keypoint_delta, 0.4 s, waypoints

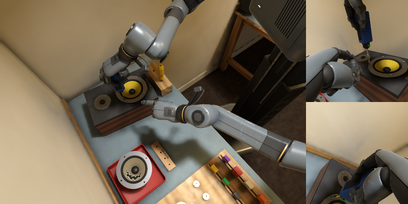R -182 591 419, -5 99 9, -98 -3 -21, 23, tips 15 32 122, 25 58 121, 6 84 125, -16 85 121. L -39 691 355, -28 84 47, 95 30 2, 0, tips 35 -78 94, 30 -110 121, 6 -40 65, -13 -38 59. Base. Camera 928, -7 87 48, 100 9 0

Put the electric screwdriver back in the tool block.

R503493503480499499512500500t508528488i500500500m500480496r500494500 L501500501500499499500499499t500500500i500499499m500500500r500500500
